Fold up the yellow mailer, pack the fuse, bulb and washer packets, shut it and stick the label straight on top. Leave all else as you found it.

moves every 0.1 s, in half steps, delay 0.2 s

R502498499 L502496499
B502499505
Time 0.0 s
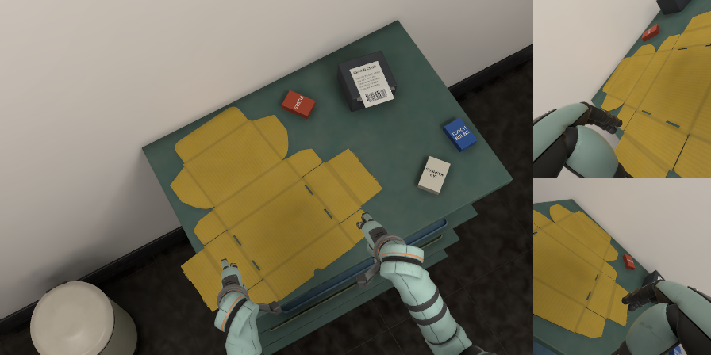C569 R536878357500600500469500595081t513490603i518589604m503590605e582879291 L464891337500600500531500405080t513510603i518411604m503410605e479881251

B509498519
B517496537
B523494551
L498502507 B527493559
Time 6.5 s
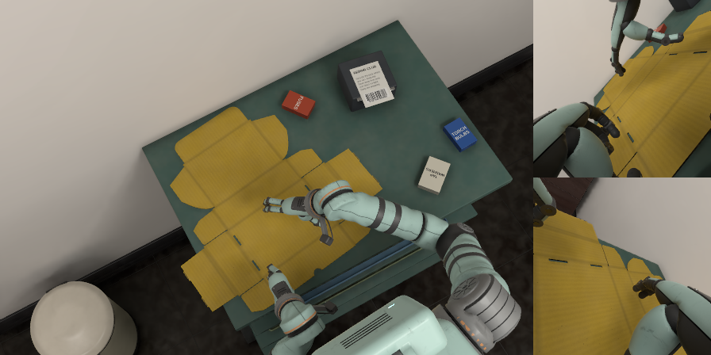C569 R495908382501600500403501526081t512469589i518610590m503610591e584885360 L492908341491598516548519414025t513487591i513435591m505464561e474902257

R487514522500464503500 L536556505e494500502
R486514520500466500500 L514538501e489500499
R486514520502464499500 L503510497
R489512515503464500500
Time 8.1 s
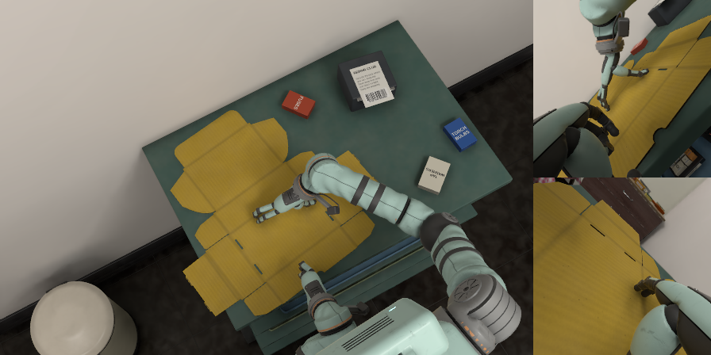C569 R492925388499600501404500473081t506469589i517612588m501615587e579884362 L504916344490598520546522414029t513490591i513431592m505464562e475901259

R509524492t510500501i502497503m504491507
R497498503500500500500t511500501m504490507 L498498501
Rt512500500i501496503m504489507
Rt509501500m502490506
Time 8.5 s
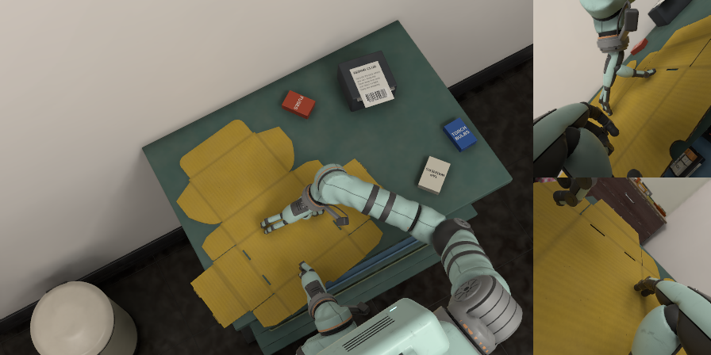C569 R495924384499600501404499472081t508469588i518611589m502615589e582885361 L504916344489597520546522414029t513490591i513431592m505464562e475901259

R505504496t505501500i499499500m500491505
hold
R503502497m499491505
R502500499t500501501i500501500m499491504
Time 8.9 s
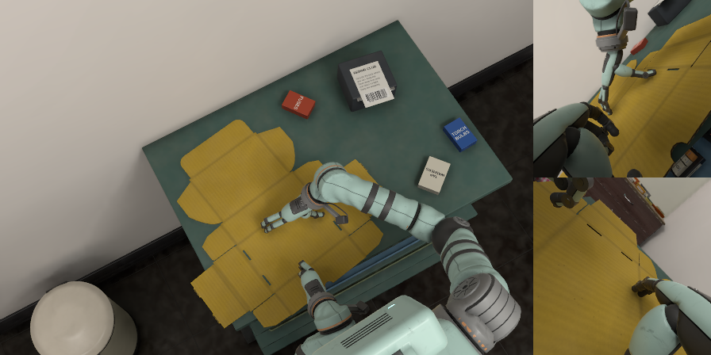C569 R495924384498600501404498472081t519469588i518609591m505612591e583885361 L504916344489598520546522414029t513490591i513431592m505464562e475901259

R502500499t498501501i500501499
R502498499t497501501i500501499
R503496497t496501501
Rt495500501
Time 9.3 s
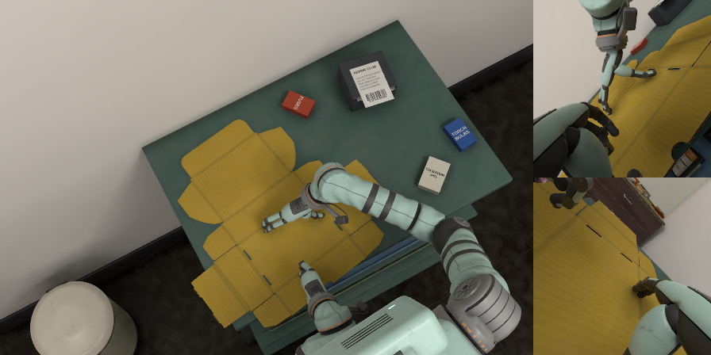C569 R495924384498600501404498472081t518469589i518609590m504609592e582885361 L504916344489598520546522414029t513490591i513431592m505464562e475901259

Rt496499500m499496501
hold
R502504499m499498500 L511504498505498503500
R502516499498500494500 L534518497516496510500
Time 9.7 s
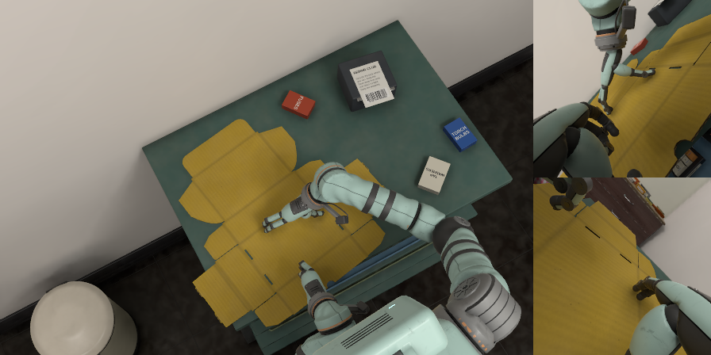C569 R495923384498600501404498472081t513469589i518610589m504606592e583884361 L504916344489597520546523414029t513490591i513431592m505464562e475901259

R502520499498500491500m499500501 L540532497523496512500
R502518499t498501500m499500502 L523540499522498510500
R500518497m499500503 L499536508514500507500
Rt500501500m499500504 L480516523505500503500e480494517
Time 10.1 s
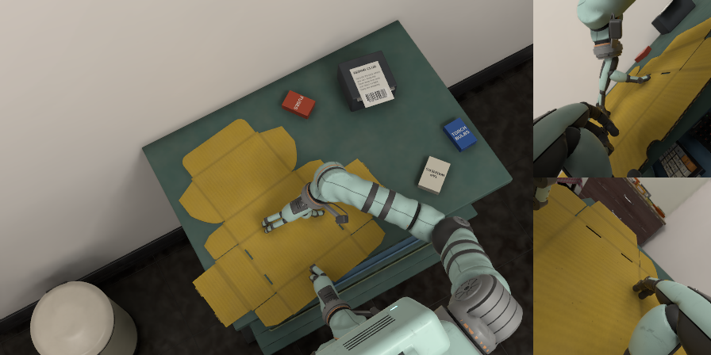C569 R495924384499600500404499472081t512468589i518610589m503609589e582884361 L511922344481593533546538419029t513490591i513431592m505464562e476901259

Rt501500500 L477494525e486494520
L486474515500496500500e501498510
Rt502500501 L491458505497492497500e518502505
Rm500495505 L487444509493488495500e529500509
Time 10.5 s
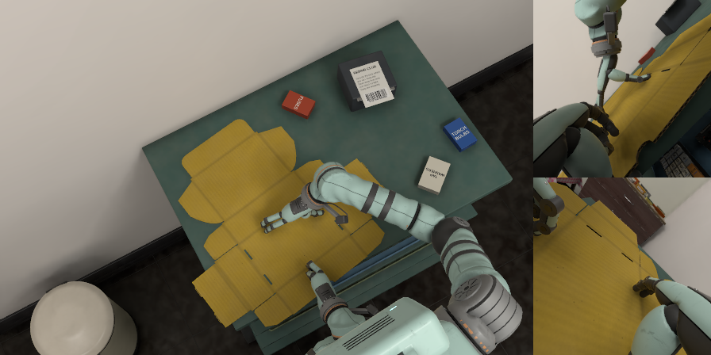C569 R495924384499600500404499472081t512469588i518610589m503614589e582884361 L507923348479591535546541421030t513490591i513431592m505464562e474901262

Rm500493506 L479440521491486492500e531494526
Ri500500501m501493506 L468444536486484491500e517486547
Rt502501501m502492506 L457458548485484489500t499498499e503478564
R502518499m502491506 L449476557484484488500e490472567
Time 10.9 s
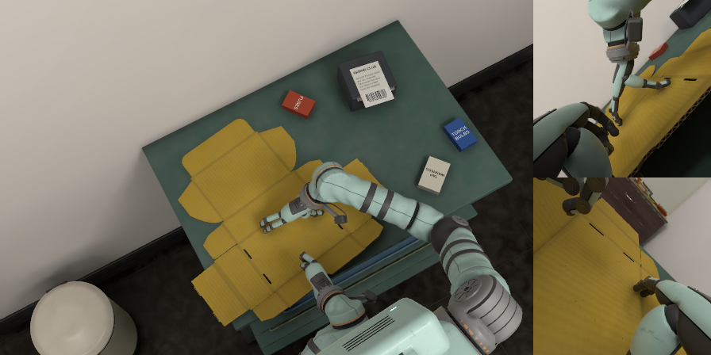C569 R495924384500600501404500472081t512468588i518611589m502614589e581884362 L502910354482595525557531424031t514491591i513431592m505464562e479899267

Ri500499501m503490506 L444494554483486486500t499497499e474470562
Rm503489506 L445510537483492483500e459474544
Rm503488506 L446520523487498488500e456482522
R505516496500500494500t501501502 L451526516493500495500e460488509
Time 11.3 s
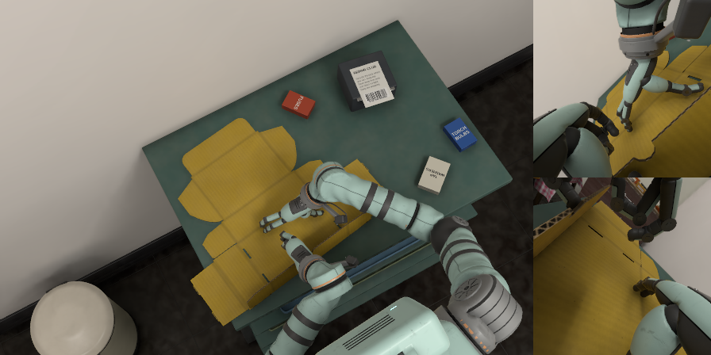C569 R495924384499600500404499473081t513468588i518611590m502614589e581884361 L491911363491599511566514426030t513490591i513431592m505464562e474894279

R505516496i500498501m503487507 L462522512e469492504
Rm503486507 L481512506
Rm504486507 L496500495500506500500t498498499
Rm505485507 L510486481499522498500
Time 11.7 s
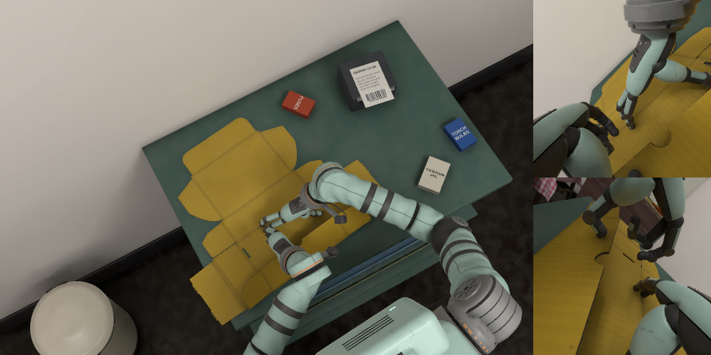C569 R494924384499600500404499473081t513469589i517610590m501614589e581884361 L486914365492599509565512425030t514490591i513431592m505464562e468892281

Rm505485507 L521478466497532497500
Rm504484507 L525478459499536498500t498499500
Rm504484508 L526484456498538501500t499500500e461502473
Rm504484508 L524490455498538501500e454498474
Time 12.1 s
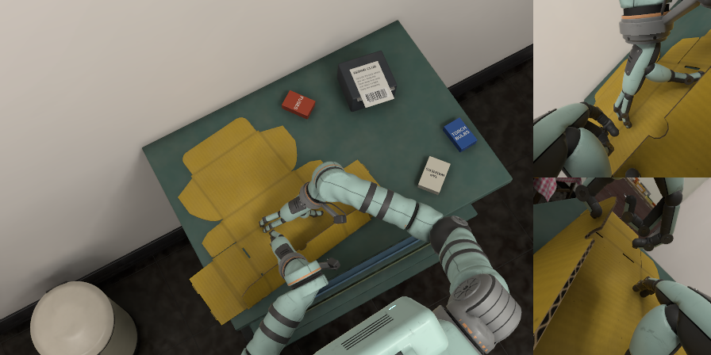C569 R494924384499600500404499473081t513468589i518610590m503613589e581884361 L491909358495599510546511412028t512488590i513431592m505464562e464893276

Rm504484508 L516488457499536498500t500501500e458498470
Rt501502501m504483508 L498476462497536500500e461498470
Rt500502501 L484468463497534500500
Rm504482508 L479472460497534500500t501501500
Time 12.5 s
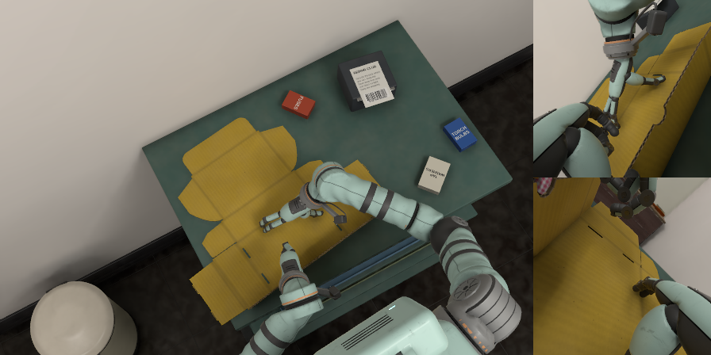C569 R494924384499600500404499473081t513468589i518610590m503613589e581884361 L493906350497599510523510403028t512489590i513431592m505464562e455893270

L476480454497534500500
Rt500502502 L475492447497534500500
Rm504481509 L473500444497534500500
L471502446497534500500
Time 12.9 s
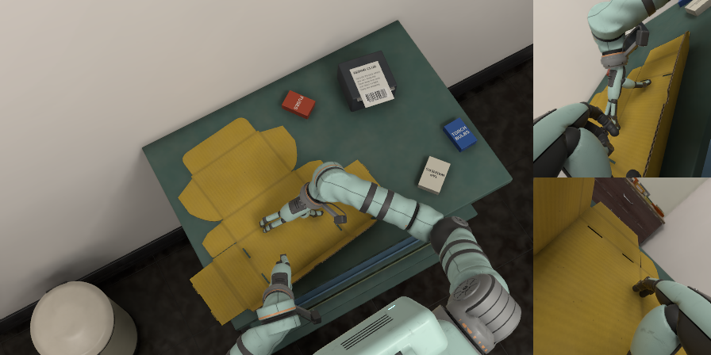C569 R494924384498600500404498473081t513468588i518610590m503612589e581884361 L487902338500600509494509401029t513489591i513431592m505464562e442889261

L471502446497534500500
Rt500502503m504481509 L471504443496534501500
Ri499500500m504480509 L471504443496534501500
L471504446496534498500
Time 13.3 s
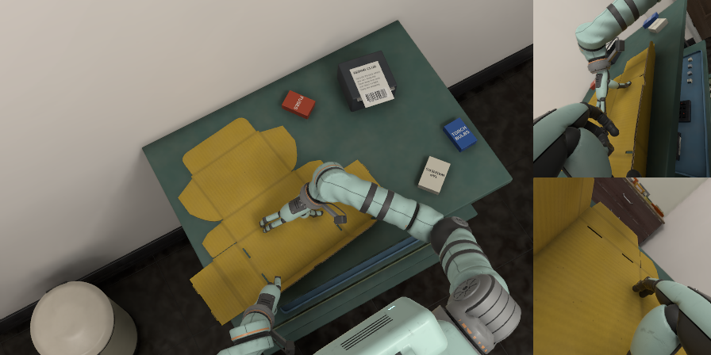C569 R494924384498600500404498473081t513468588i518610590m503612590e582884361 L481903327501600507472507404029t513489591i513431592m505464562e428881248

L474508451496534498500
Rm503480509 L477518459497534500500
L481532472498534501500
Ri501500500m503480509 L485554486498534501500
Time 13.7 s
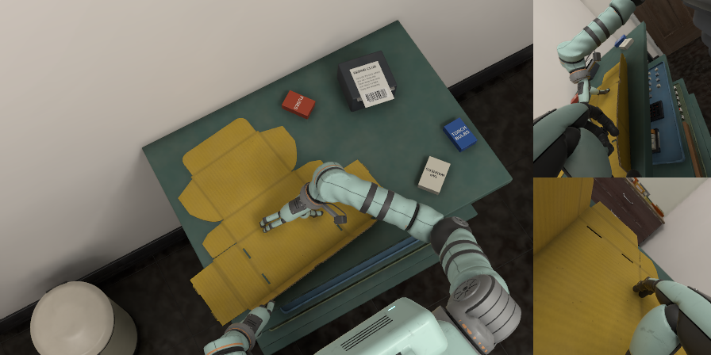C569 R494924384498600500404498473081t513469589i517610590m504612590e582884361 L476905316503600505448506415029t513489591i513431592m505464562e420870235

Rt500502502 L490554495500526500500
Rm503480509 L496526498500514500500
L500504500
Rm502480509
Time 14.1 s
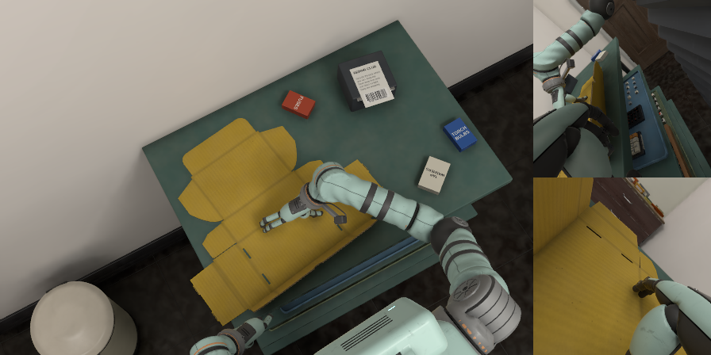C569 R494924384498600500404498473081t513469589i518610590m504611590e582884361 L473915314503600504432506427029t513489591i513431592m505464562e419868233

hold
Rm502479509
Rt499502502
hold
L504496502
hold
Rm501479509 L501498502
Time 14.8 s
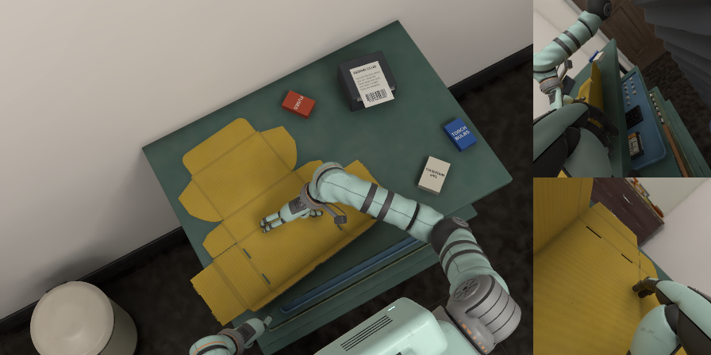C569 R494924384498600500404498473081t513469589i518610590m504611591e582884361 L473915314504600504432505426029t513489591i513431592m505464562e419868234

hold
L498500501
L488518511500502500500
Rm502479508 L473536524
L465534536500502500500
Rt500502502 L464520544
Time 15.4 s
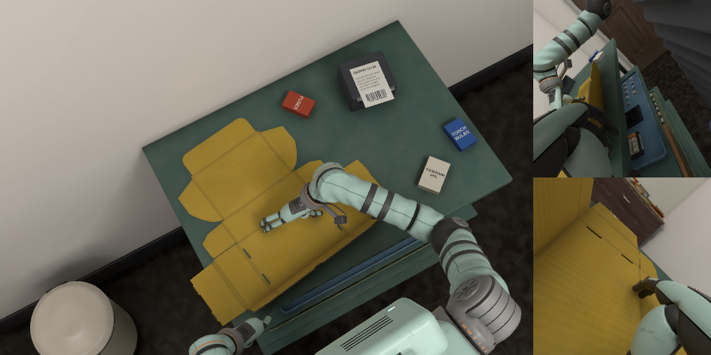C569 R494924384498600500404498473081t512469589i518610590m503611591e582884361 L470919317504600504432506427029t513489591i513431592m505464562e419869235

L469500553
L477482562498500501500e498500552
L495478568
L514480568
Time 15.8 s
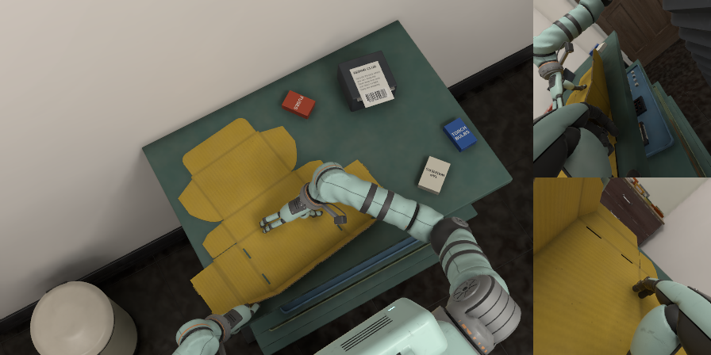C569 R494924384498600500404498473081t513469589i518610590m504610591e582884361 L463920328504600504431505428029t513489591i513431592m505464562e419869244

Rm501480508 L534484560
L549490547
L557496532i500500499
L558504521
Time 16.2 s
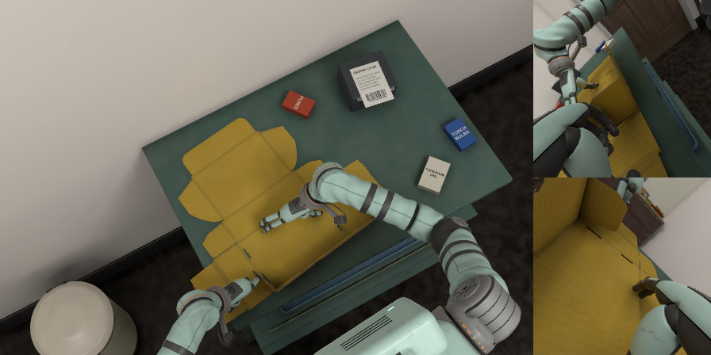C569 R494924384498600500404498473081t513469589i518610590m504610591e582884361 L468918340504600503431505428029t513489591i513432592m505464562e422871258

L552508508
L546510497
L536510493
L523506493
